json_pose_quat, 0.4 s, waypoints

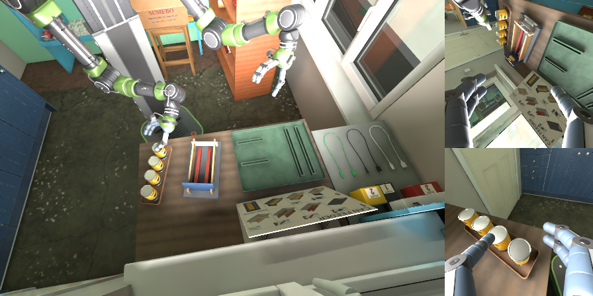R 481 -164 956, -7 -82 -57, -100 8 1, 80, tips 0 -49 146, 12 48 147, -12 48 147. L 674 311 1140, 19 -80 -56, 34 59 -73, 109, tips 0 64 146, 12 -62 147, -12 -62 147. Base. Camera 1033 -147 1734, -37 24 -90, 60 80 -4
{"right": {"position": [0.481, -0.164, 0.956], "rotation": [0.341, 0.603, -0.650, 0.312], "gripper": 0.080, "thumb": [0.000, -0.049, 0.146], "index": [0.012, 0.048, 0.147], "middle": [-0.012, 0.048, 0.147]}, "left": {"position": [0.674, 0.311, 1.140], "rotation": [0.164, 0.111, 0.877, -0.437], "gripper": 0.109, "thumb": [0.000, 0.064, 0.146], "index": [0.012, -0.062, 0.147], "middle": [-0.012, -0.062, 0.147]}, "base": [0.000, 0.000, 0.000]}

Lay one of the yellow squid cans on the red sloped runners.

{"right": {"position": [0.486, -0.162, 0.925], "rotation": [0.338, 0.601, -0.653, 0.315], "middle": [-0.012, 0.049, 0.147]}, "left": {"rotation": [0.163, 0.111, 0.877, -0.438], "index": [0.012, -0.063, 0.147]}}
